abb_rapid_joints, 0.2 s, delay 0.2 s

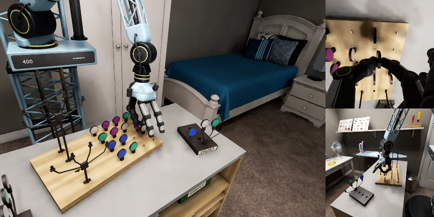R joints -42 39 -9 119 -10 21 29, 555 282 117, 12 -12 -99, 96 27 8, 0, tips 0 -14 175, 30 107 170, 0 9 177, -30 107 170. Torso joints 653. Base. Camera 1136 -12 573, -70 50 -51, 53 84 9
MoveAbsJ [-42.1,38.6,-9.5,119.3,-9.7,21.1,28.6], vmax, fine, tool0;
g_MoveTo 0.0;
Set_thumb [0.0,-13.6,174.6];
Set_index [30.3,106.9,170.2];
Set_middle [0.0,8.6,177.0];
Set_ring [-30.3,107.1,169.9];
Set_torso [653.4];
Set_base [0.0,0.0,0.0];

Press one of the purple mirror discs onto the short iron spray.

MoveAbsJ [-44.6,39.5,-8.9,106.8,-6.4,34.1,32.6], vmax, fine, tool0;
Set_thumb [0.0,11.8,160.6];
Set_index [30.3,98.9,175.2];
Set_middle [0.0,-30.4,151.2];
Set_ring [-30.3,98.0,175.3];
Set_base [-0.1,0.0,0.0];
